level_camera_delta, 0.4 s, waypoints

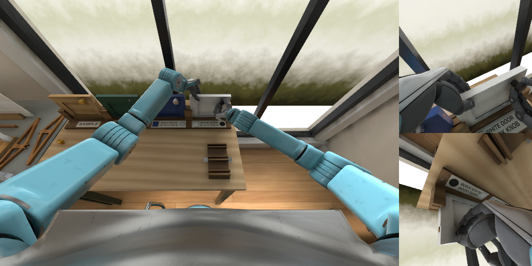R 115 469 495, 1 1 100, -61 79 0, 19, tips 14 29 124, 24 63 125, 7 64 125. L -7 461 532, 42 91 0, 0 0 -100, 13, tips 15 -33 124, 24 -61 125, 6 -61 125. Base. Head 0 56. Camera 632, 0 83 56, 100 0 0

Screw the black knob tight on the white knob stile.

R501500500500500557485t501504499i500499499m500498500 L500501500500500500487t503474490i497515494m499513494 B500500500
